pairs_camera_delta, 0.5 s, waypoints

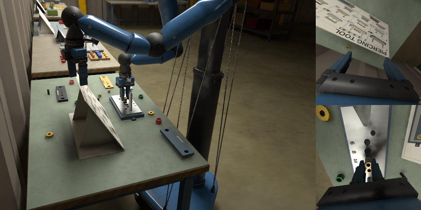R -188 -44 1483, -5 90 44, -87 18 -47, 21. L -308 -105 998, -5 89 44, 61 38 -69, 94. Base. Camera 691, 5 -89 -44

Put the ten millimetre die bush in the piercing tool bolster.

R: position x=-1 y=+4 z=+1 rotation rx=+0.2 ry=+0.2 rz=-0.1 grip=-21 | L: position x=-1 y=+0 z=+0 | base forward=+0 left=+0 turn_left=+0.0
